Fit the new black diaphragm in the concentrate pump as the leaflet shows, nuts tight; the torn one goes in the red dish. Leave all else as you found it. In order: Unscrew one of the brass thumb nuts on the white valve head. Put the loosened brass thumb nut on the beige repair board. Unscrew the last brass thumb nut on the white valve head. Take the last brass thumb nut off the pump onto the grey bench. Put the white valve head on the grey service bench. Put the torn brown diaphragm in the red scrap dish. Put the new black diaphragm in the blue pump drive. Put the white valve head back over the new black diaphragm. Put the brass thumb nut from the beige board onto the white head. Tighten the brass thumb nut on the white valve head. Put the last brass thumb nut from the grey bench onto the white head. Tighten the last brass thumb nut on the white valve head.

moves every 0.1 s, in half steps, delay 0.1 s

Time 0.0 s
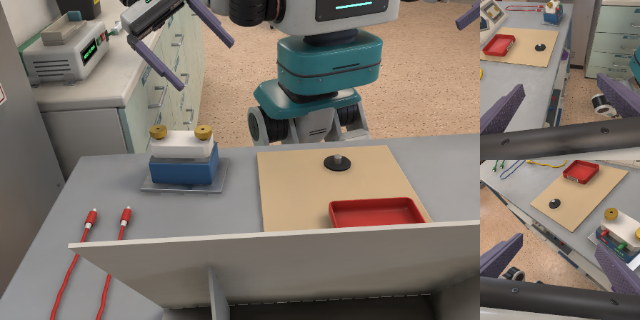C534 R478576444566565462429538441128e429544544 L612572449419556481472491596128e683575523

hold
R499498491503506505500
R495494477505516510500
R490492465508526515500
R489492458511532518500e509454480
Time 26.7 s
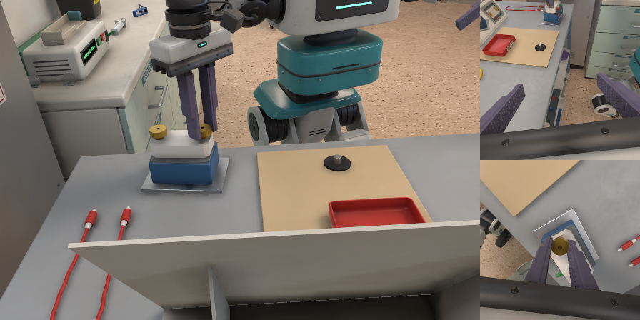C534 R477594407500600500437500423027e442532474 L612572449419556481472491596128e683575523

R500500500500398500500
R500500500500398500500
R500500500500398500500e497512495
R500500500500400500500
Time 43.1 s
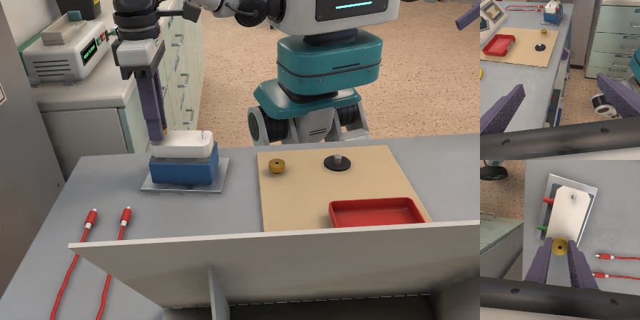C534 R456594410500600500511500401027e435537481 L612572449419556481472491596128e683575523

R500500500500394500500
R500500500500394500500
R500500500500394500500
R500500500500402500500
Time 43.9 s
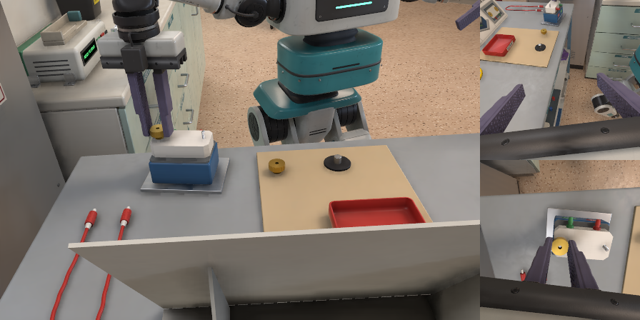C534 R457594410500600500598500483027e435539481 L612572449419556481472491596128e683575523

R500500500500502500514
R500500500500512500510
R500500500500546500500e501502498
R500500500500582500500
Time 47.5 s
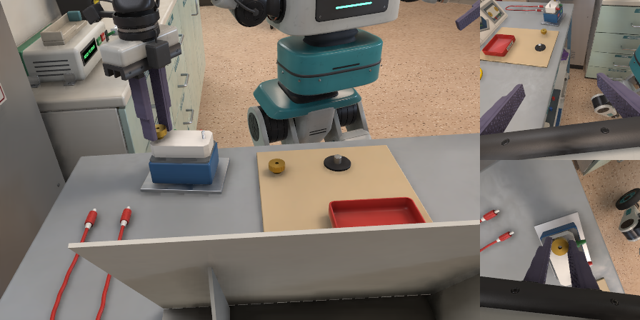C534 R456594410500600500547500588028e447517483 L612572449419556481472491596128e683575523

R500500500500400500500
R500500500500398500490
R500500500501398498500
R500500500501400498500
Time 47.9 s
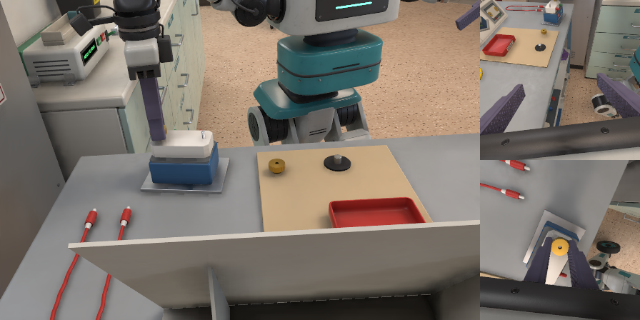C534 R456594410499600500471500596028e443522483 L612572449419556481472491596128e683575523

R500500500500400500500
R500500500498398499500
R500500500500398500500e484528499
R500500500500400500500
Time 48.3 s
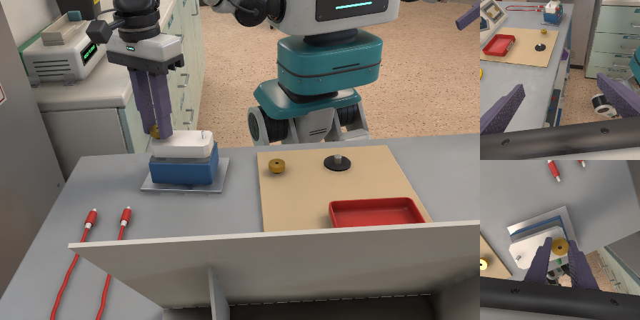C534 R456594410499600500412500548028e440527483 L612572449419556481472491596128e683575523

R500500500501400498500
R500500500501400498500
R500500500501400498500
R500500500500398500500
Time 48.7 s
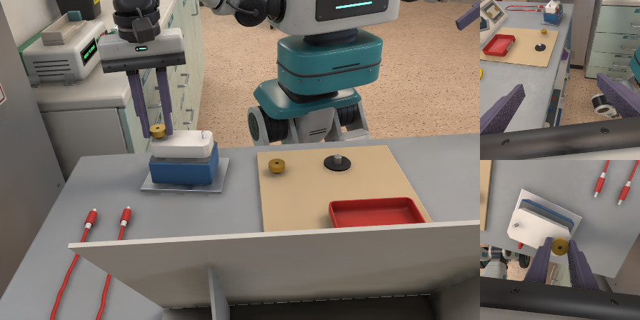C534 R456594410500600500404500473028e437531482 L612572449419556481472491596128e683575523

R500500500500398500500
R500500500501400498500
R500500500501400498500
R500500500500398500500
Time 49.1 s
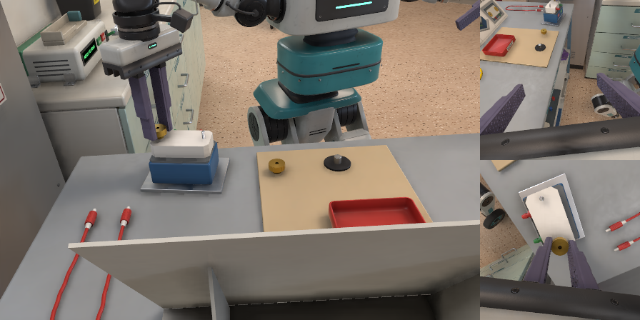C534 R457594410500600500450500413028e436534482 L612572449419556481472491596128e683575523

R500500500500398500500
R498500499500400500500e495518496
R498500499500400500500
R498500499500398500500
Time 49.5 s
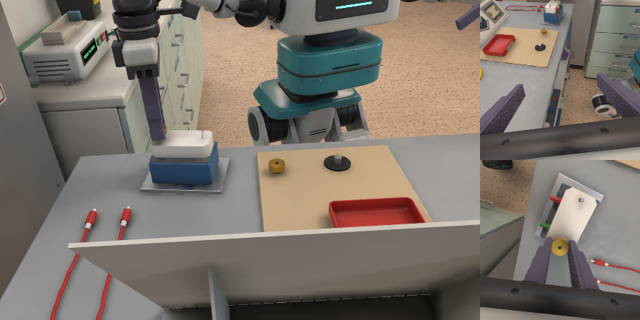C534 R457594410500600500526500403028e435537481 L612572449419556481472491596128e683575523

R500500500500398500500
R500500500500400500500
R500500500500400500500
R498500499500406500500
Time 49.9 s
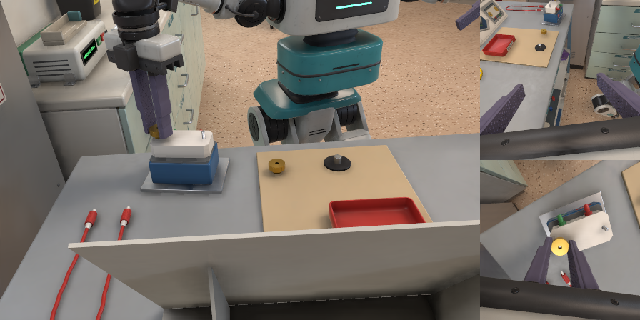C534 R457594410500600500586500449028e435538481 L612572449419556481472491596128e683575523

R498500499500442500500
R500500500500480500500
hold
hold
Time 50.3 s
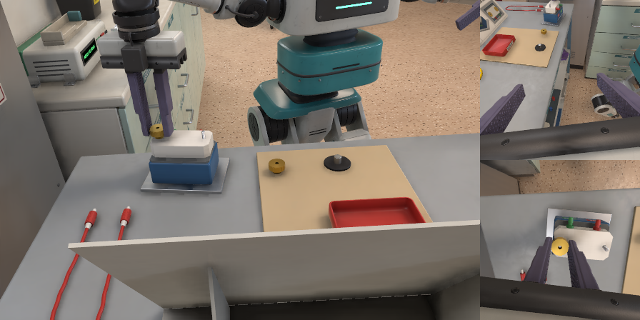C534 R457594410500600500599500483028e435539480 L612572449419556481472491596128e683575523

R500500500500502500514
R498500499500512500509
R500500500500548500500
R500500500500584500500e500500500
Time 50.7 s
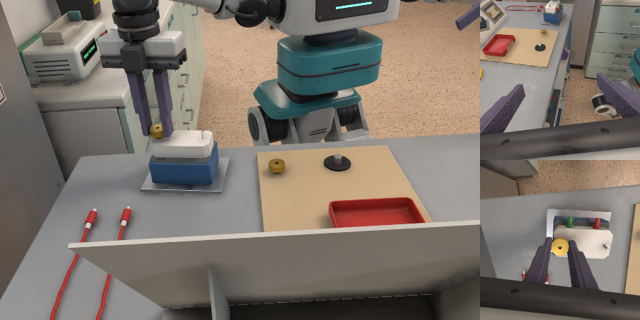C534 R456594410500600500597500474027e435539480 L612572449419556481472491596128e683575523

R500500500500598500500
R500500500500600500500
R500498500500600500500
R500500500500600500500
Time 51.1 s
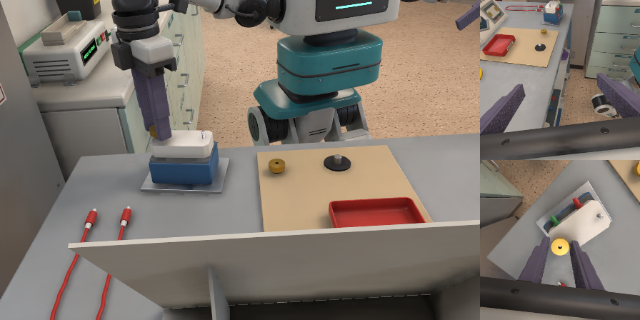C534 R456594410500600500553500415037e435538481 L612572449419556481472491596128e683575523

R500500500500602500500
R500500500500602500500e502494501
R500500500500600500500
R500500500500600500500
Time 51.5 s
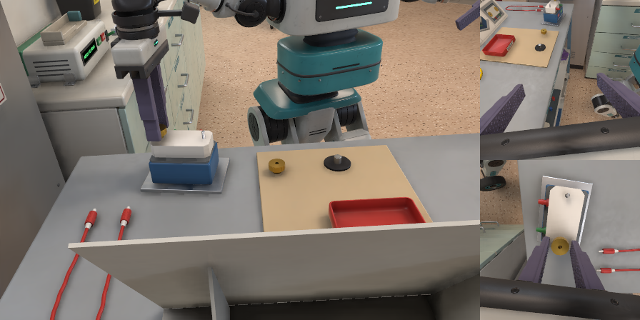C534 R456594410500600500478500402037e436536481 L612572449419556481472491596128e683575523

R500500500500602500500
R502500501500602500500
R500500500499600502500e504492501
R500500500499600502500
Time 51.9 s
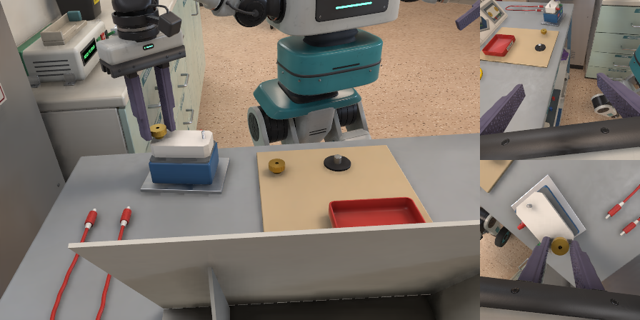C534 R457594410500600500416500446037e437533482 L612572449419556481472491596128e683575523

R500500500500600500500
R500498500500600500500
R500500500500602500500
R500500500500602500500
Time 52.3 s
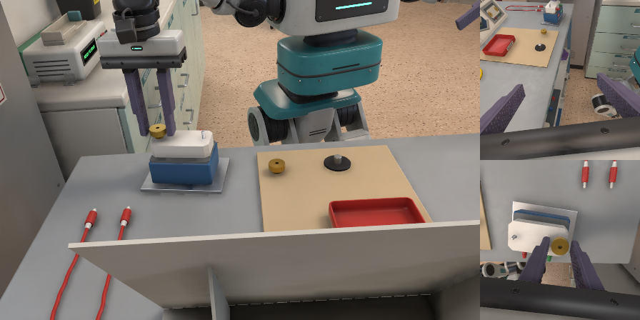C534 R456594410500600500402500520037e438530482 L612572449419556481472491596128e683575523

R500500500500600500500
R500500500500600500500e508484503
R500500500500600500500
R502500501500602500500
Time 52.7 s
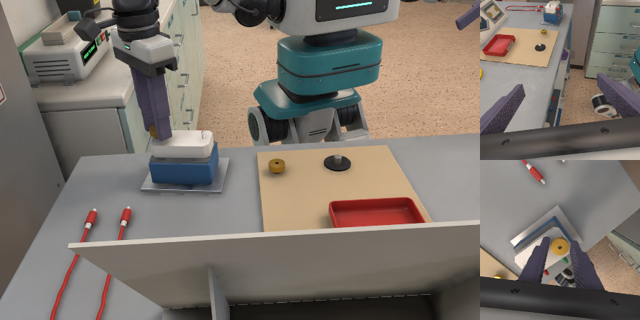C534 R456594410500600500445500583037e440526483 L612572449419556481472491596128e683575523

R500500500499602502500
R500500500500600500500
R500500500500600500500
R500500500500600500500e519478500
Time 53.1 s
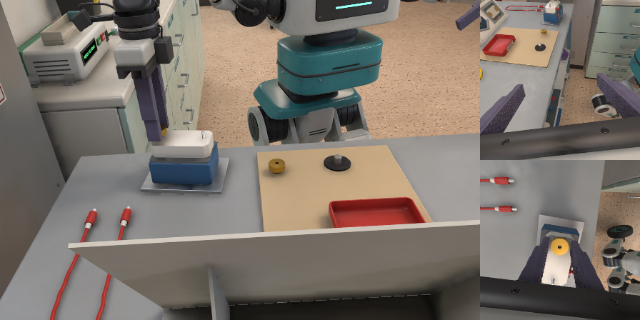C534 R457594410500600500519500598037e444520484 L612572449419556481472491596128e683575523

R500500500500600500500
R500500500500594500484
R500500500500556500500
R502500501500508500500
